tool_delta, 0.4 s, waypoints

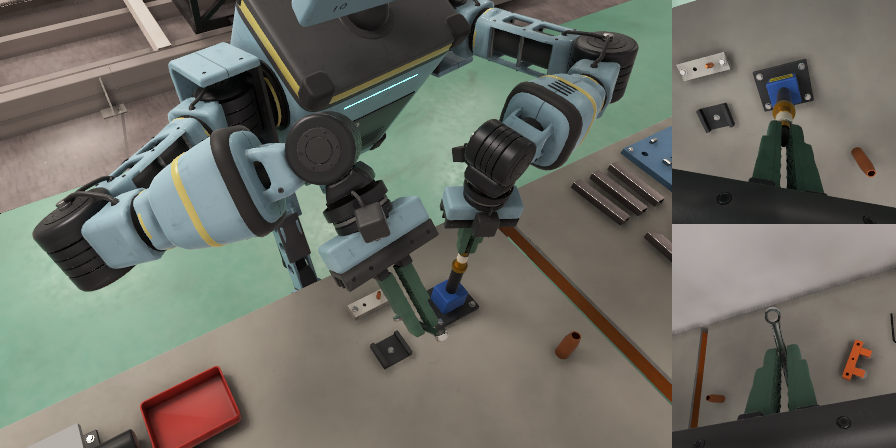R 97 483 266, 49 65 -57, -83 16 -53, 8. L 230 678 514, 0 100 0, 100 0 5, 7. Base. Camera 1691, 1 77 63, 100 -2 0

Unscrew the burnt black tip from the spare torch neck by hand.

R500500500500500500492 L500500500500500402493
